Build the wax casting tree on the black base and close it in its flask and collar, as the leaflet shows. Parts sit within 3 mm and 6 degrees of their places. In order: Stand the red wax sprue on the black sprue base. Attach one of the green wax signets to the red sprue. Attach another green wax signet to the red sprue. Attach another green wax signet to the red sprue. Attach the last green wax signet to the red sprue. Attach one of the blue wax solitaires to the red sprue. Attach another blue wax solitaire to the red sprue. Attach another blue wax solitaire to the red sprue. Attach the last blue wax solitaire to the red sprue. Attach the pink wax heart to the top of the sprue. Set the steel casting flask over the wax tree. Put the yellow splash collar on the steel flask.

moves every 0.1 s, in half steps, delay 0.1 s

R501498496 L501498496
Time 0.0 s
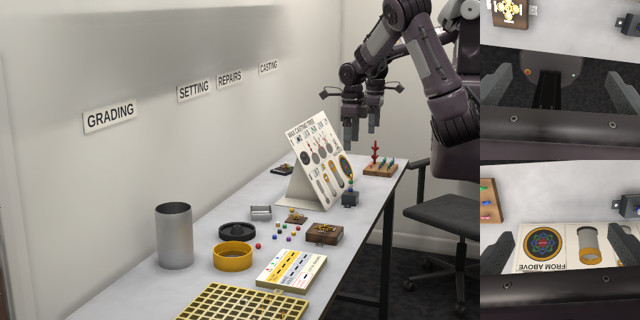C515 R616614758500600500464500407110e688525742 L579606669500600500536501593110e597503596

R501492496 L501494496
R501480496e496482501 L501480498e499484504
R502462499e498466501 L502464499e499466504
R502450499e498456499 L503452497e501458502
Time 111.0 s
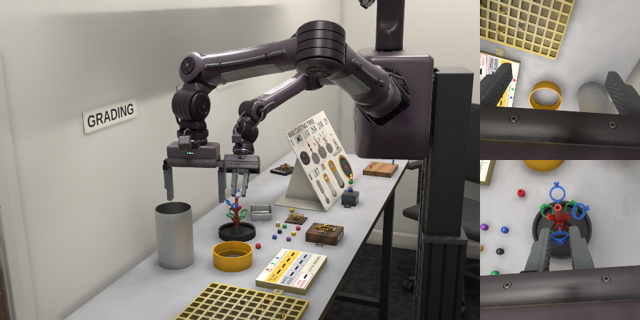C515 R492642661488577437402500519021e559561746 L471606552501600499402501519110e538520523

R501510496
R502510494
R500510492
R500508492500500500507
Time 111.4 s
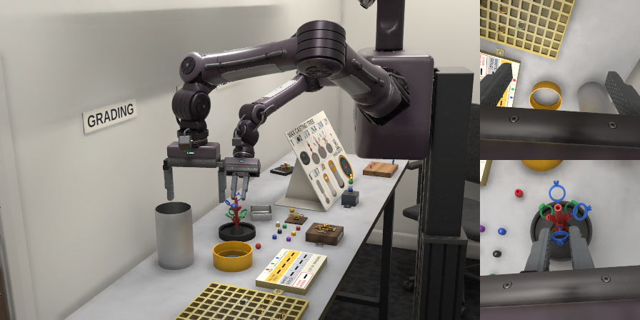C515 R492645660487576437402499520021e559562745 L471606552501600499402501519110e538520522

R501504496
hold
hold
hold
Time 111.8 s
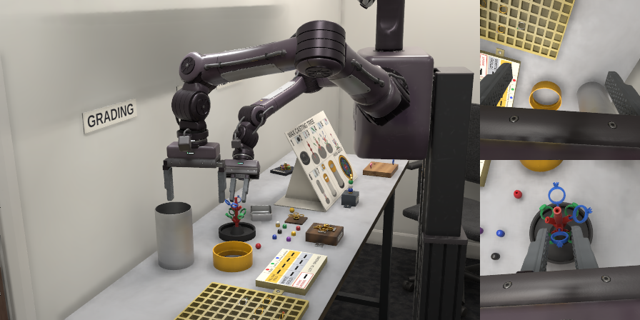C515 R492646659487576437402500520028e558563745 L471606552501600499402501519110e538520522

hold
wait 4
R505498504
hold
hold
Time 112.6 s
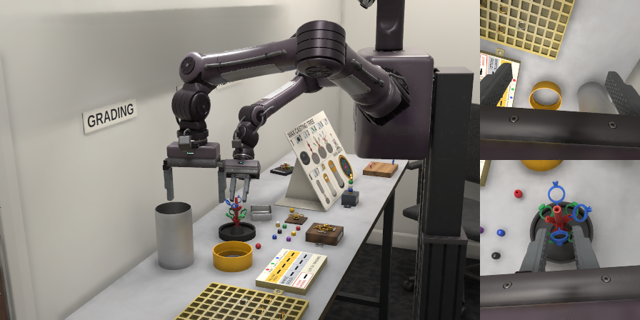C515 R492646659487576437402500520028e558563745 L471606552501600499402501519110e538520522

hold
R505486512
R508468525500502500500
R516450532496506499500
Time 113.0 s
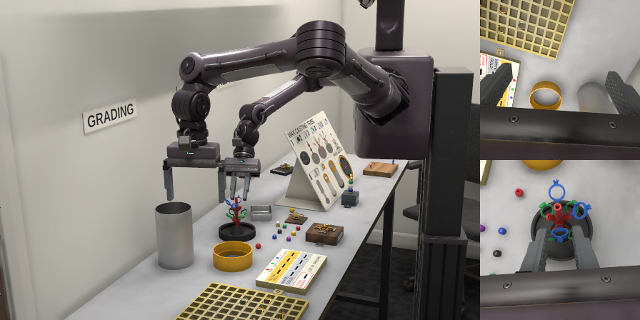C515 R492644661487576437402500520028e559562746 L471606552501600499402501519110e538520522

R526436534488512497500
R542416537483520493500
R556400539480528490500
R563396541479532488500
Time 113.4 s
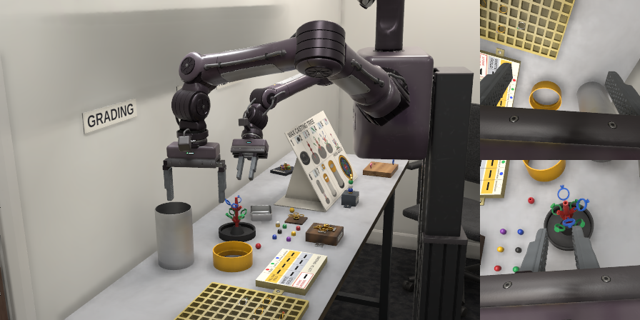C515 R497631668482572433404504529028e572558753 L471606552501600499402501519110e538520522

R569400542477532487500
R571408549477532487500
R575418557479532486500
R582434565480534484500
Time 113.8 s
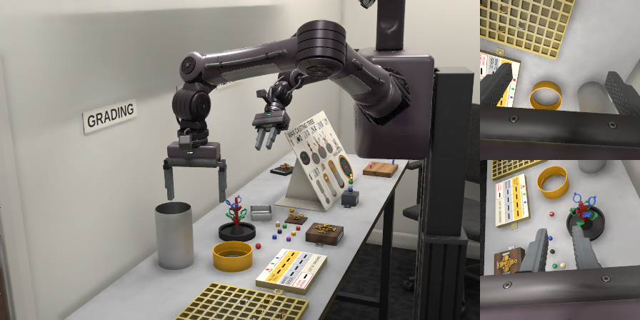C515 R514607679469561427417521552028e602555760 L471606552501600499402501519110e538520523

R587450574480534484500
R589470583482532484500e649500444
R590488588484532483500e632506431
R587502591485532481500e610502427
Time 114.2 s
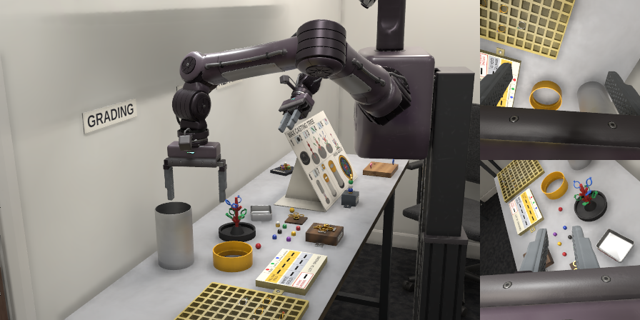C515 R533597696457556429437538568028e637553751 L471606552501600499402501519110e537520523

R586514593487530480500e585490428
R585524595489528478500e563480439
R585530595490528476500e545472450
R585534595492526475500e531462465
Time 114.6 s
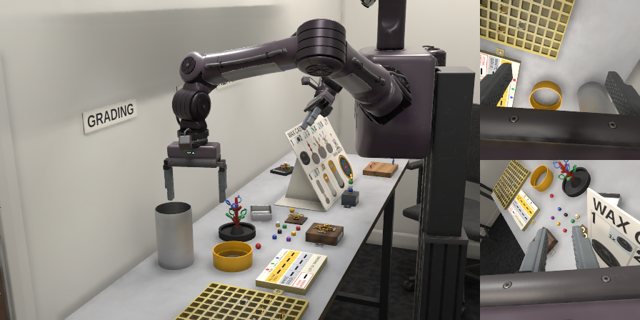C515 R552601717450556434460553575028e658552735 L471606552501600499402501519110e537520523

R585538595495524474500e512458480
R585542595497524472500e500458492
R585544595498522470500e486456506
R588546593501518467500e476454518
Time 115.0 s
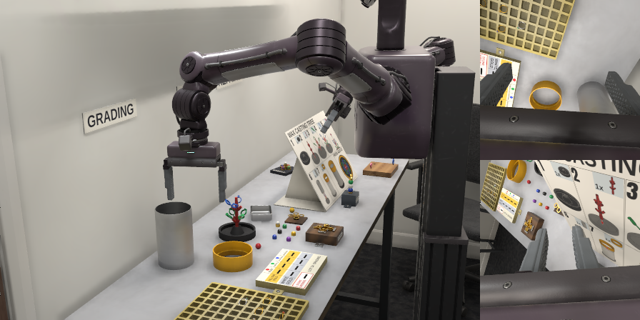C515 R570609737450564442487561578028e663543728 L471606552501600499402501519110e537520523

R588546593503516468500e468458526
R590548594505516466500e462464531
R590550594508514465500e457470536
R590550592510512463500e451476540
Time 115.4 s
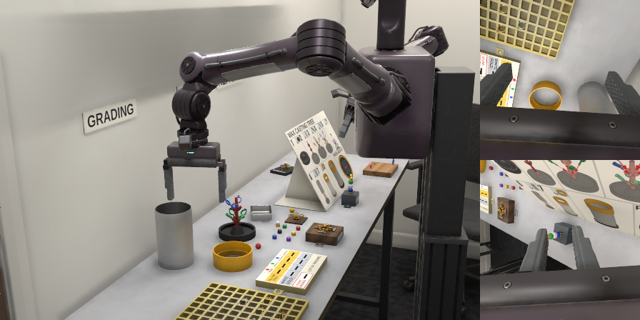C515 R589619758460576449512560579028e657534733 L471606552501600499402501519110e537520523

R592550593512510464500e446484543
R594550593514508465500e446494543
R593550591516506465500e447504541
R595550591518504466500e449514540
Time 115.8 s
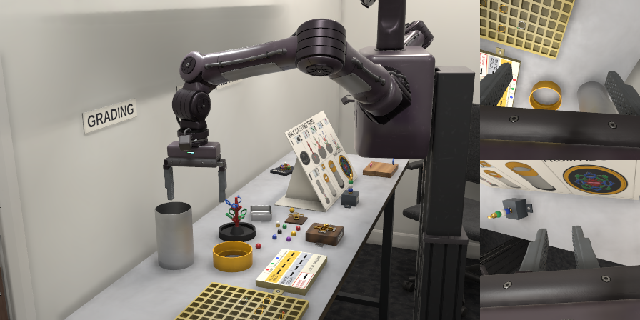C515 R609630778478588458532547582028e646531741 L471606552501600499402501519110e537520523

R594550593521502469500e452522536
R594548593523502471500e455526533
R595548591523500471500e460538530
R595550591524500474500
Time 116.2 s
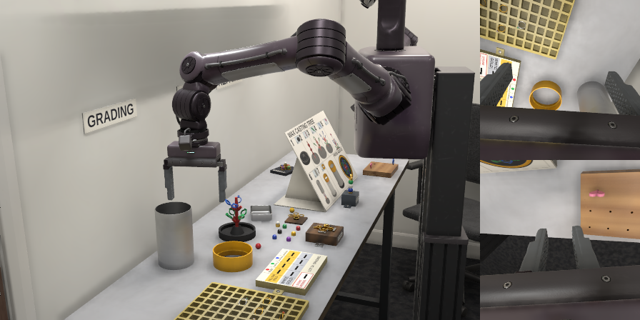C515 R629640798498596472543526587028e636535749 L471606552501600499402501519110e537520523

R591552590525498478500
R582550577524498482500
R566544560518498486500
R542538537513498491500
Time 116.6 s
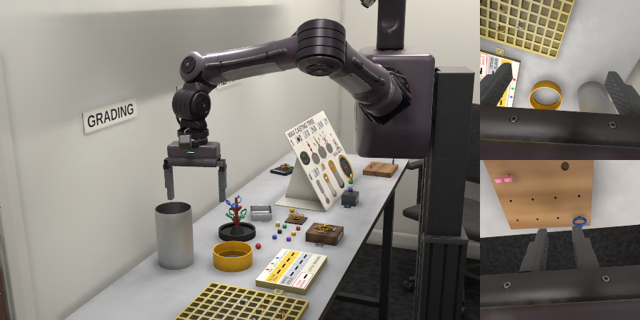C515 R648651816512598488545505589028e628545755 L471606552501600499402501519110e537520523

R520530516
R507518504
R502506499502498499500
hold
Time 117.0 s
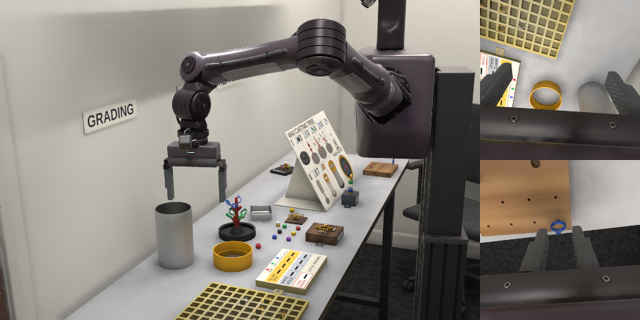C515 R651657819515598491545501589028e625550756 L471606552501600499402501519110e537520523

hold
hold
hold
R501498498
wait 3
R502504494
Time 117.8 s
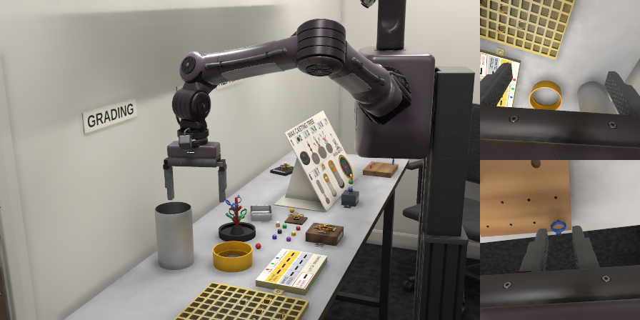C515 R651657819516598492544500590028e625550756 L471606552501600499402501519110e537520523

R504512495
R504518495
R504522495
R505524497
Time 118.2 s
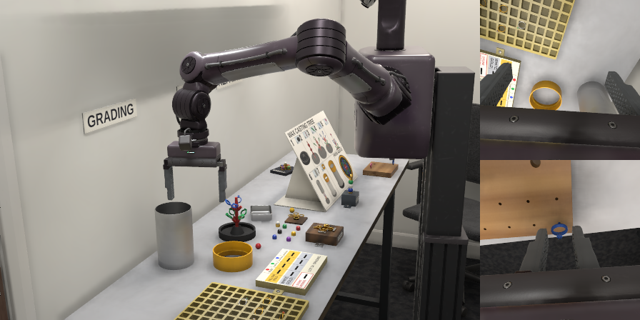C515 R652660818516598492544500590028e625551756 L471606552501600499402501519110e537520523

R505520497
R503510497
hold
hold
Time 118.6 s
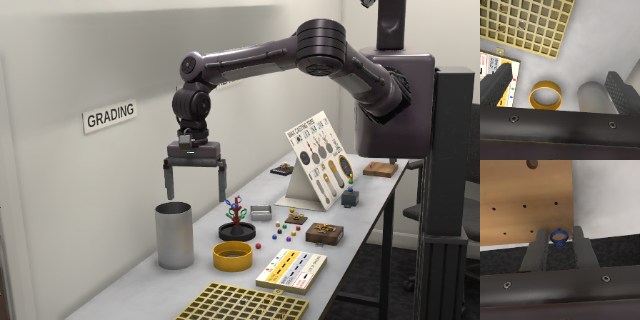C515 R652664818516598492544500590028e624553757 L471606552501600499402501519110e537520523

R503498497500500500492
hold
hold
hold
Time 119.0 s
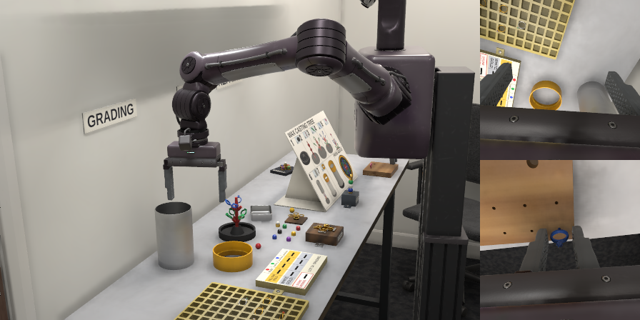C515 R653664818516598492544500590028e624553757 L471606552501600499402501519110e537520523

R501498498
hold
hold
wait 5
R501484496
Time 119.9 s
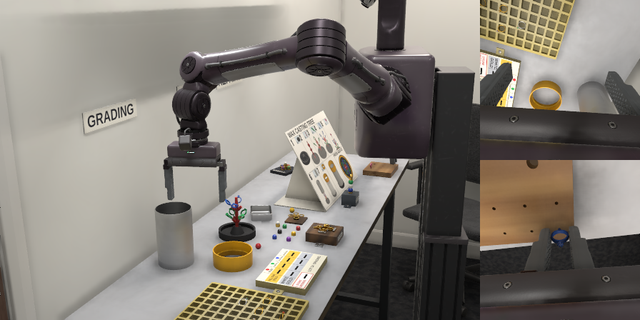C515 R653664818516598492544500590021e624553757 L471606552501600499402501519110e537520523

R499468496
R498458493498500501500e505470495
R491456487495500503500e503468497
R469450469489500503500e505468495
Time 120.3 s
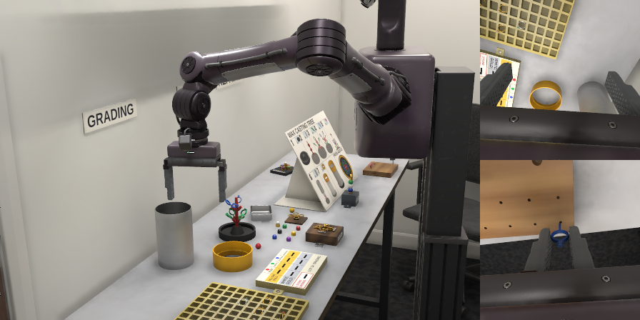C515 R652658818515598491544501590021e625549756 L471606552501600499402501519110e537520523

R442446446479500507500
R426446425474500511500
R415448412472500517500
R412450407473500523500
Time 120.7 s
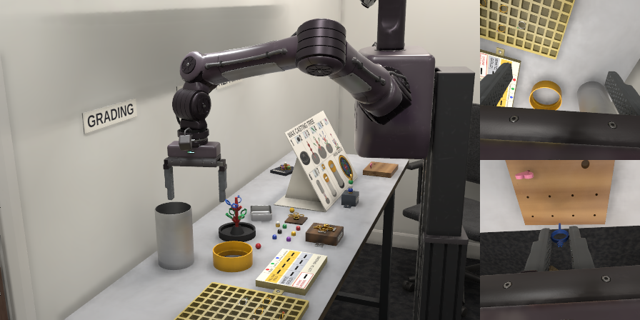C515 R641647807511597479544515589021e627540754 L471606552501600499402501519110e537520523

R413452405473502530500
R413454403476502535500
R414456401477502537500e553476465
R414456401481504538500e563488460
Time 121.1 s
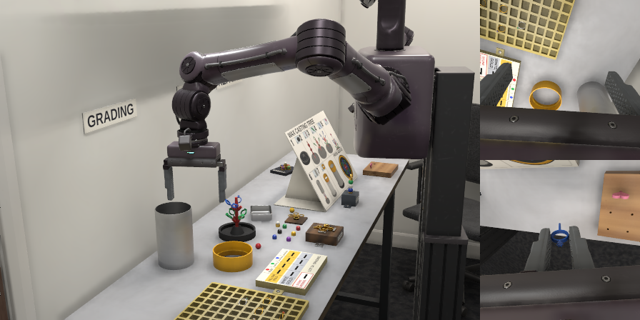C515 R621637787491592461538539584021e634530749 L471606552501600499402501519110e537520523

R416458401482504541500e567498454
R417460398482504541500e567510453
R417462398483504539500e565520452
R417462396483502532500e561532455
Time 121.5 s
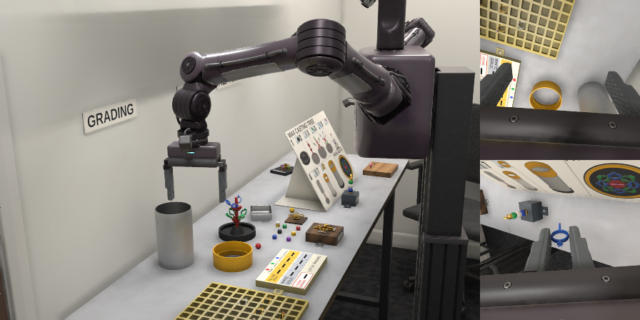C515 R602628766465579450525559577021e648529738 L471606552501600499402501519110e537520523

R420464394484500529500
R422466393483498522500
R425470391484496514500
R425472391484494506500
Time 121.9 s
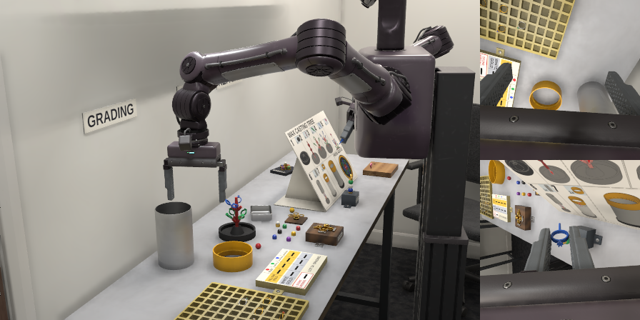C515 R584620744451565442511571569021e660535729 L471606552501600499402501519110e537520523

R427474392485492500500e505544504
R431478391486488492500e491544524
R433482392487486486500e471538544
R435486392491484481500e448536560
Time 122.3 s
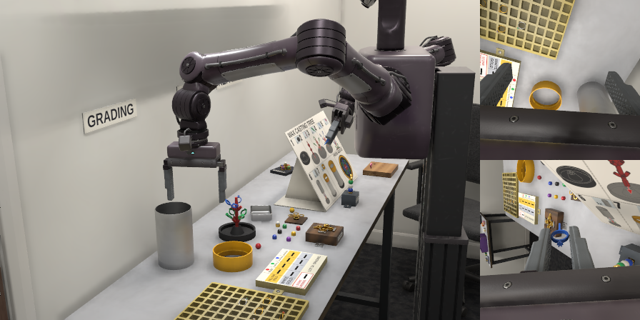C515 R568615720455558432508578562021e662544730 L471606552501600499402501519110e537520523

R436488395494482477500e428536577
R436492397498484477500e406532584
R436498397503486476500e381526585
R436504397510488478500
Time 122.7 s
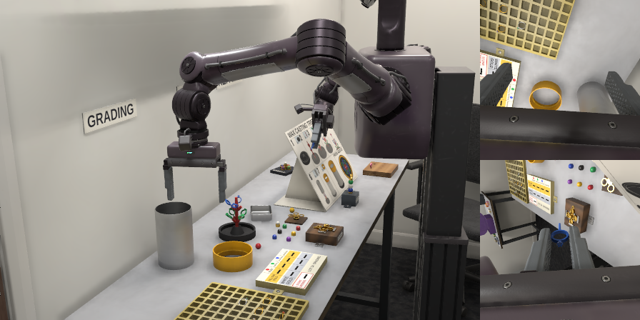C515 R553612697474561425513579559021e646551745 L471606552501600499402501519110e537520523

R433508400518490482500
R432516404524494488500
R429522412530498496500
R429528420536502504500e311496492
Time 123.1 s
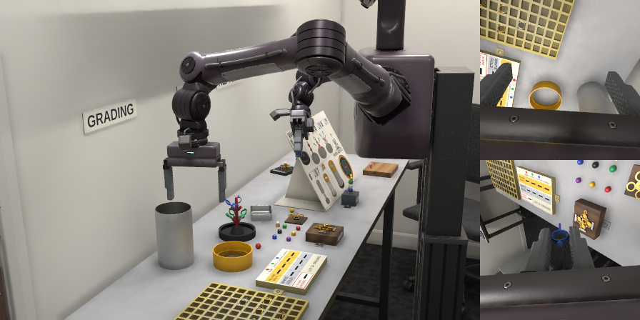C515 R540614677489570430519571568021e610554759 L471606552501600499402501519110e537520523

R429534428542504512500e310490465
R428544438547506517500e316488438
R430550447550508522500
R430554460553510527500e338480384
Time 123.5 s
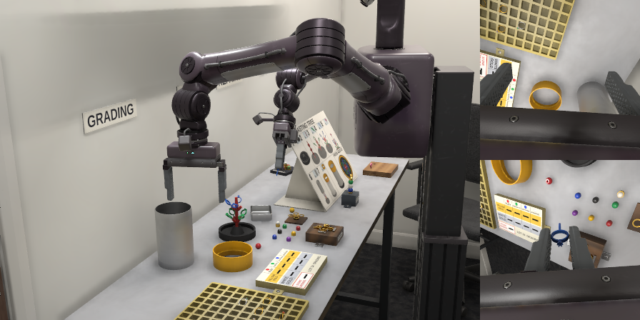C515 R521623658484589457517546587021e570552752 L471606552501600499402501519110e537520523

R429560472555510534500e354482361
R434560483550510535500e385480355
R445552495543508531500e418472363
R459540507531506523500e450482397
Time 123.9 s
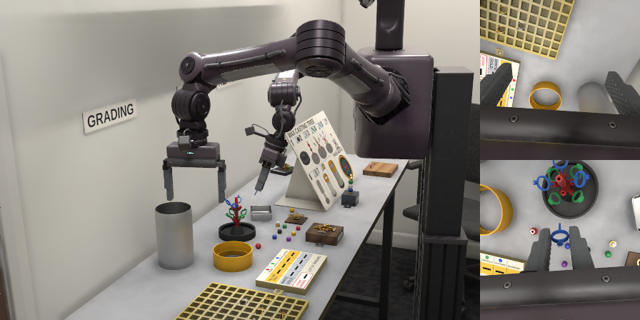C515 R508634651464593490517517597021e539548724 L471606552501600499402501519110e538520522

R473528513517504515500e478496446
R486516513507502506500e489508478
R495508509e497506495
Re499502498
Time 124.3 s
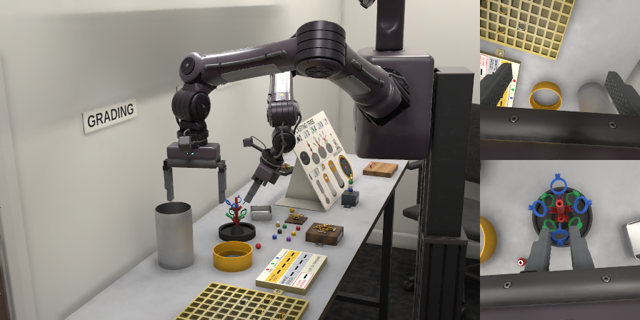C515 R499642651451587510519500598021e532546710 L471606552501600499402501519110e538520523

hold
hold
hold
hold
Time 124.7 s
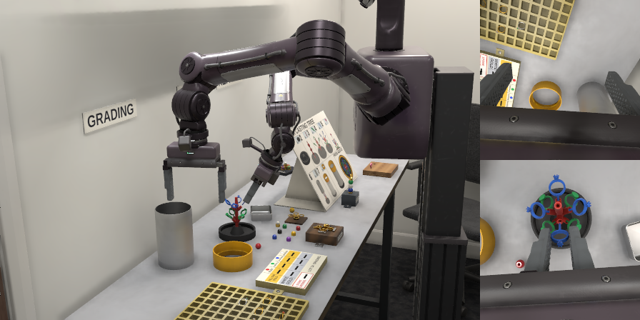C515 R499642652451587510519500598021e532546710 L471606552501600499402501519110e538520523

R505498505
hold
hold
hold
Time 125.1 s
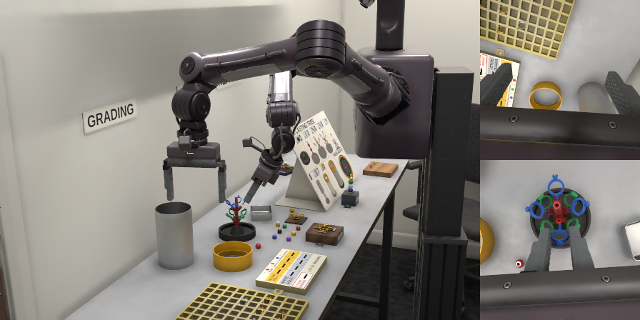C515 R499642652451587510519500598021e532546710 L471606552501600499402501519110e538520523

R502502501499500504500
R500506500498500506500
R499506502501500504500
R498506501501500504500
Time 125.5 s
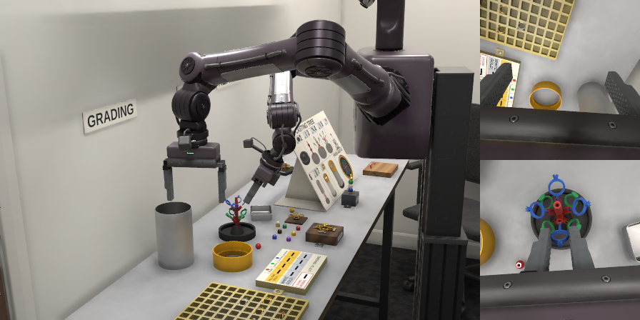C515 R499643652450586509519501598021e532547710 L471606552501600499402501519110e538520523

R498508501
R495508503
R495508503
R495506503498500499507
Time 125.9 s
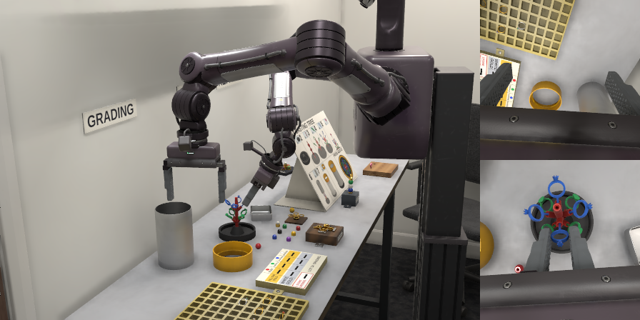C515 R498645652448585509519501598021e531548709 L471606552501600499402501519110e537520523

hold
R501500502500500500500
hold
hold
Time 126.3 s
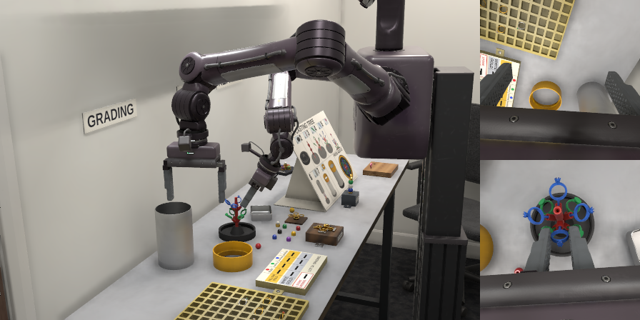C515 R496646652448585509519501598023e532549710 L471606552501600499402501519110e538520523

hold
hold
hold
R513484499
R525466499499500498500
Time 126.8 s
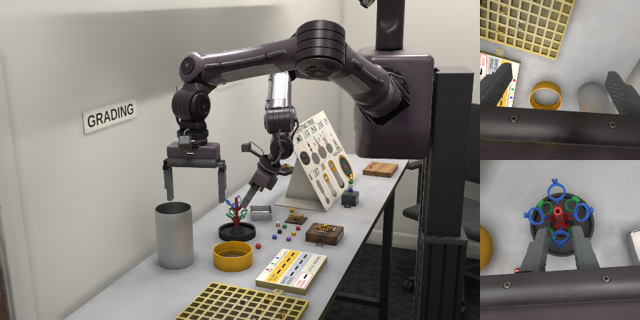C515 R497646652448585509519501598028e532549710 L471606552501600499402501519110e538520523

R538456496491500487500
R551452498484500475503
R568446509473498461500
R582440519466498453500
